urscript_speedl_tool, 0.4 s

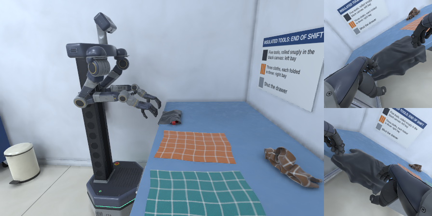R -96 419 1167, 31 94 16, 95 -30 -8, 57, tips 15 11 124, 21 83 125, 4 83 125, -13 84 122, -27 86 110. L -75 420 1341, 26 94 -22, -94 29 14, 55, tips 15 -12 124, 21 -82 126, 4 -82 125, -13 -82 122, -27 -84 109. Base. Camera 1282, -1 30 95, 100 4 0

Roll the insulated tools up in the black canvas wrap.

speedl(in_tool([0.008, 0.048, -0.056, 0.17, 0.01, 0.04]), a=5) # right
rq_move(74) # right
set_thumb([0.000, -0.014, 0.000]) # right
set_index([0.000, 0.011, 0.000]) # right
set_middle([0.000, 0.011, 0.000]) # right
set_ring([0.000, 0.011, 0.000]) # right
set_little([0.000, 0.010, -0.002]) # right
speedl(in_tool([0.009, -0.051, -0.056, -0.17, 0.01, -0.03]), a=5) # left
rq_move(73) # left
set_thumb([0.000, 0.017, 0.000]) # left
set_index([0.000, -0.016, 0.000]) # left
set_middle([0.000, -0.015, 0.000]) # left
set_ring([0.000, -0.016, 0.000]) # left
set_little([0.000, -0.015, 0.001]) # left
set_base([0.000, 0.000, 0.000])
